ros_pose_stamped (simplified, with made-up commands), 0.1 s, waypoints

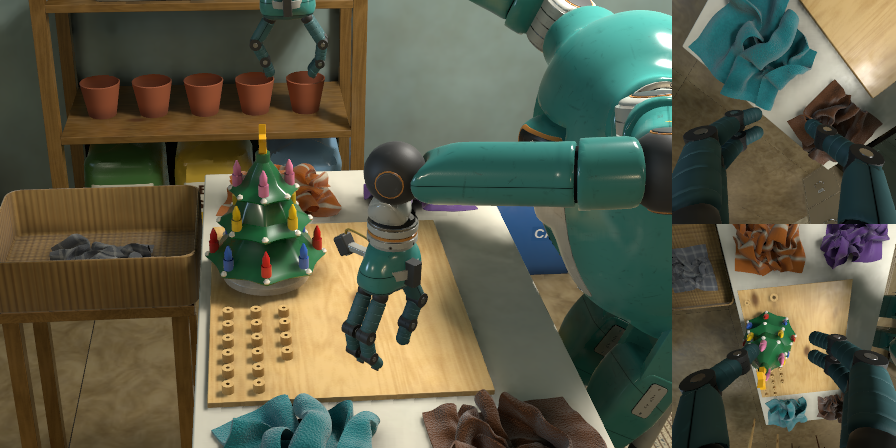R 544 -166 1107, -4 0 -100, -100 5 4, 54, tips 0 -36 145, 12 35 146, -12 35 146. L 461 456 965, 1 0 -100, -75 -66 -1, 46, tips 0 32 145, 12 -32 146, -12 -31 146. Base. Camera 631 1543 1714, -9 -88 -47, -100 9 1
right_pose: {position: {x: 0.5442, y: -0.1657, z: 1.1072}, orientation: {x: 0.691, y: -0.723, z: -0.014, w: 0.018}}
right_gripper: {position: 0.0543}
right_thumb: {thumb_x: 0.0000, thumb_y: -0.0364, thumb_z: 0.1451}
right_index: {index_x: 0.0115, index_y: 0.0352, index_z: 0.1463}
right_middle: {middle_x: -0.0115, middle_y: 0.0348, middle_z: 0.1464}
left_pose: {position: {x: 0.4614, y: 0.4557, z: 0.9654}, orientation: {x: -0.911, y: 0.412, z: -0.005, w: 0.001}}
left_gripper: {position: 0.0463}
left_thumb: {thumb_x: 0.0000, thumb_y: 0.0320, thumb_z: 0.1452}
left_index: {index_x: 0.0115, index_y: -0.0318, index_z: 0.1464}
left_middle: {middle_x: -0.0115, middle_y: -0.0309, middle_z: 0.1461}
base: {forward: 0.0000, left: 0.0000, turn_left: 0.000}

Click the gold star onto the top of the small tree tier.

right_pose: {position: {x: 0.5153, y: -0.2208, z: 1.1057}, orientation: {x: 0.691, y: -0.723, z: -0.016, w: 0.021}}
right_gripper: {position: 0.0540}
right_thumb: {thumb_x: 0.0000, thumb_y: -0.0366, thumb_z: 0.1451}
right_index: {index_x: 0.0115, index_y: 0.0347, index_z: 0.1461}
right_middle: {middle_x: -0.0115, middle_y: 0.0348, middle_z: 0.1463}
left_pose: {position: {x: 0.4614, y: 0.4547, z: 0.9650}, orientation: {x: -0.911, y: 0.413, z: -0.005, w: 0.001}}
left_gripper: {position: 0.0457}
left_thumb: {thumb_x: 0.0000, thumb_y: 0.0316, thumb_z: 0.1450}
left_index: {index_x: 0.0115, index_y: -0.0316, index_z: 0.1464}
left_middle: {middle_x: -0.0115, middle_y: -0.0307, middle_z: 0.1459}
base: {forward: 0.0006, left: 0.0001, turn_left: 0.000}
